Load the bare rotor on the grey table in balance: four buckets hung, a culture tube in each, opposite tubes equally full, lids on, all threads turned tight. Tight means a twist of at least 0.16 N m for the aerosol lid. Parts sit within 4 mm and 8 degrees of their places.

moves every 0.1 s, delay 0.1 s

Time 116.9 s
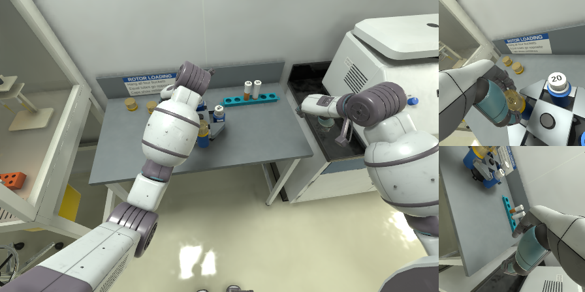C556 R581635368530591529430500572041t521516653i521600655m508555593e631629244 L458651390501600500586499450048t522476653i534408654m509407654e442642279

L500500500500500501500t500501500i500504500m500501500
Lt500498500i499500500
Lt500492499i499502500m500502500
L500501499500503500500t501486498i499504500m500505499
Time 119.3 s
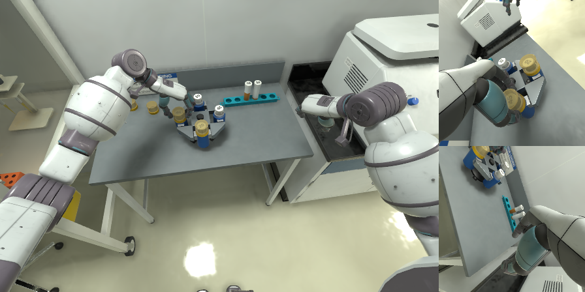C556 R581635368530591529430500572041t521516653i521600655m508555593e632629244 L458651390500600499404500472047t522476653i535409655m509408654e393620286

L500500499501449499500i499493500e506527467
L501499499501448499500m500497500
L502499500501448500500
L502499501502447501500
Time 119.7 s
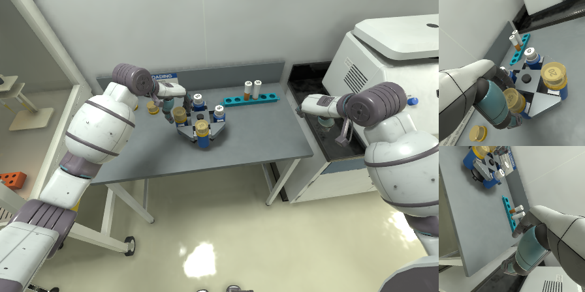C556 R581635368530591530430500572041t521516653i521600655m508555593e632629244 L458651390501600498446499416063t522484653i534400655m509400655e395630274

L501500500501446501500
L502500500501445501500t500498500
L502499500501445501500t500495500i500504500m500504500
L502499500500446502500t500494500i500505500m500505500
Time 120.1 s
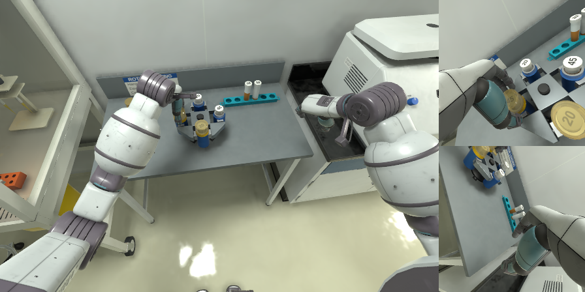C556 R581635368530591529430500572041t521516653i521600655m508555593e632629244 L458651390502600499522499402063t522484653i534400655m509400655e413640271

L501499500500451502500i500505500m500505500
L502499500500458502500t500496500i500505500m500505500
L501500500499472502500t500497500i500505500m500505500e530495516
L501499500499487502500t500497500i500505500m500505500
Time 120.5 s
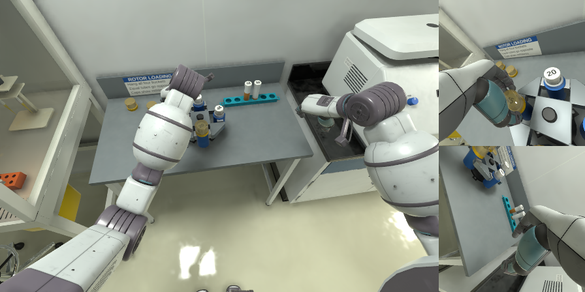C556 R581635368530591529430500572041t521516653i521600655m508555593e631629244 L458651390502600501581499441052t522478653i533406655m509406655e437642277

Lt500496500i500505500m500505500
Lt500501500i500505500m500501500
Lt500499500i500501500m500501500
Lt500493499i500502499m500503499
